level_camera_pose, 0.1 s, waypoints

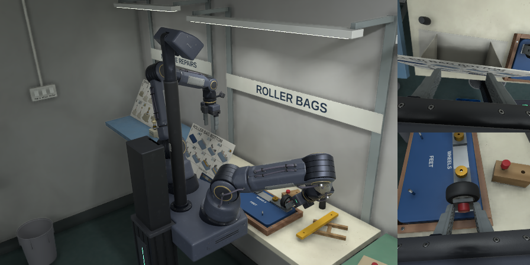R 354 950 1415, -40 71 58, 82 0 57, 32. L 25 733 1851, 1 100 0, 57 -1 -82, 77. Base. Camera 1030, -2 38 92, 100 6 0
R588737604460571558582500557032 L506683713501600500557499418077 B500500500

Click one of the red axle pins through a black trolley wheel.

R592737599460571558582499557032 L506683713501600500558499418077 B500500501
